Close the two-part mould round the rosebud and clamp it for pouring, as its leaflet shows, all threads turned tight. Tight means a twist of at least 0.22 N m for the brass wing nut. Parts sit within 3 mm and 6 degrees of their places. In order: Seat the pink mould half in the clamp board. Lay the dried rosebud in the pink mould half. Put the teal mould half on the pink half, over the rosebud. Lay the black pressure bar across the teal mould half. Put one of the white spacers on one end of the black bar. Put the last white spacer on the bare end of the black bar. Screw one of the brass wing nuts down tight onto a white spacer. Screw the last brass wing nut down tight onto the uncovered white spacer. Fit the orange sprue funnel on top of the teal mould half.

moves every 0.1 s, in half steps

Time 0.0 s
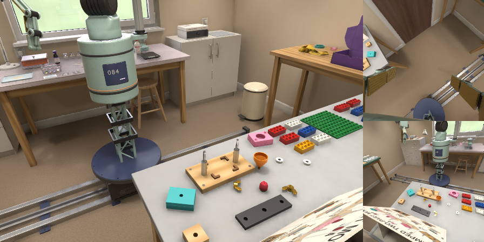C529 R371538429502595470405511529176e383360519

R500500500500500500460
R514500500500496500460
R536500500500490500460
R556502499502484501460
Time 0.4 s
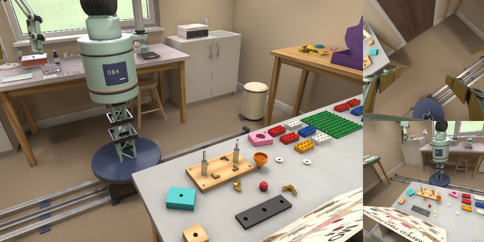C529 R376538429503595470404511524143e385360519

R566502499502482501460
R576504498502478501460
R588504499501474498460
R600506498501470498469
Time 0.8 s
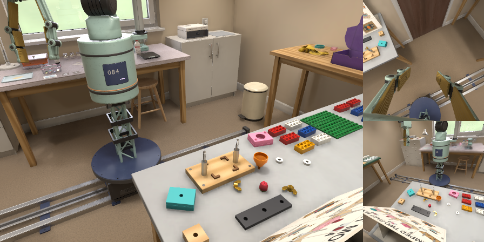C529 R393539428507596472401509508086e391360518

R612508498503466499500
R622508498503464499500
R625510497501462498500
R624512499502462497500
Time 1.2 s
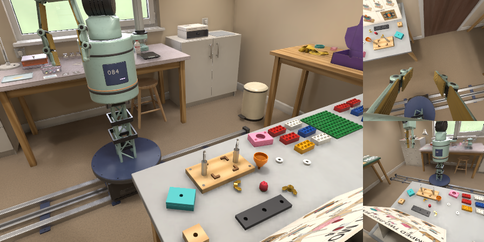C529 R418542428511596476402507482076e401362514

R625514500502462497500
R625516497501462496500
R625516497501462496500
R624518499501462496500
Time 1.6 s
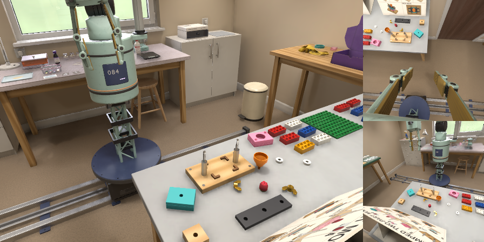C529 R440545428515597480408506460076e413365509

R624520499501462496500
R624522499501462496500
R622524498499462494500
R622526498499464494500
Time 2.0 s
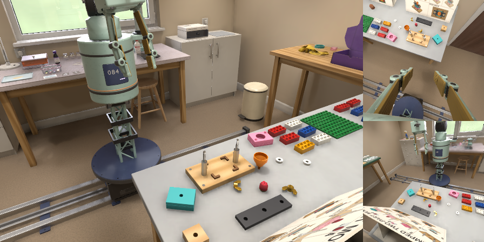C529 R469551428520597486425506435076e426370502

R622528498498464496500
R622530498496464495500
R622532498497464493500
R619534499497464493500
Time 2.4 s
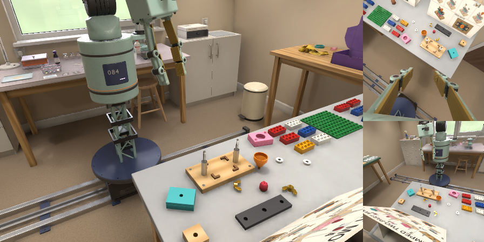C529 R491557427523597489441505419076e440378496

R619536499497464493500
R619540499497464493500
R616544496497466493500
R615548498496466492500
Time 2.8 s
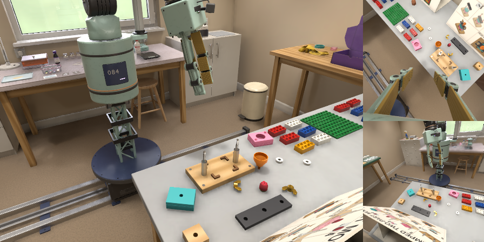C529 R518567427526596495467504406076e455388490

R615550498496464492500
R610556497494464491500
R609562496494464491500
R605568498494462491500
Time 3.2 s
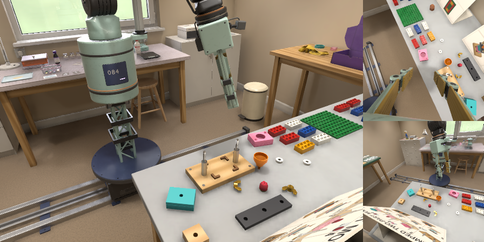C529 R541579427529596500493502400076e471402484

R600572498495462489500
R592582497497464491500
R580590496497468491500
R562590498497478493500
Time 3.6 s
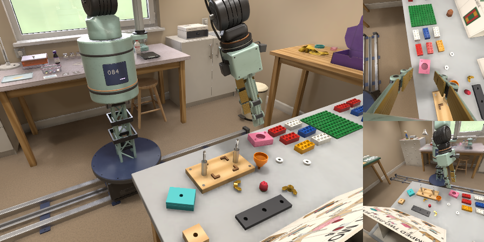C529 R559597427531595506518501402076e484420477

R540582498499490494500
R520552499
R507522497
R499502497499500497500
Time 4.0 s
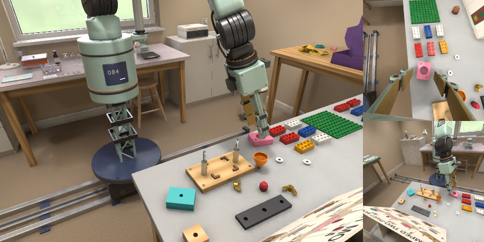C529 R563606427532595507521500402076e490431474

hold
hold
R502504501
R504514501
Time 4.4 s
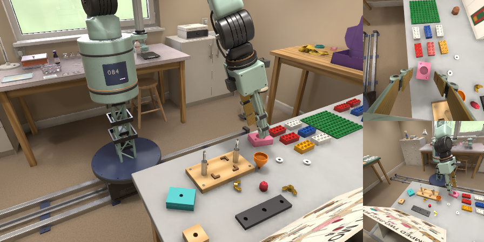C529 R563606427532594507521500402076e490431473

R509528501
R511536502
R512536503
R511530502
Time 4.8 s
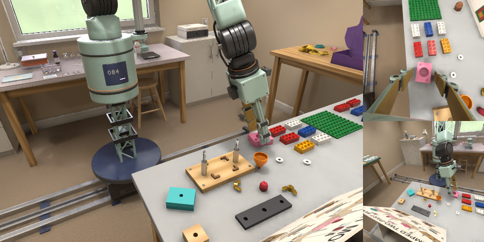C529 R565613427532595508521501402076e493436472

R509524501
hold
R503504499
hold
R500500500500500500470
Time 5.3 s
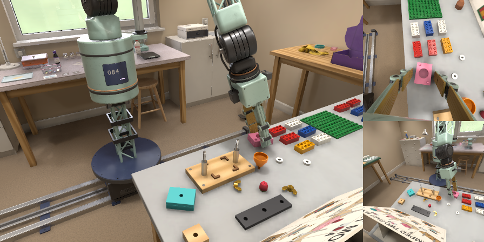C529 R566616427532594507521500402076e494439471

hold
hold
hold
hold
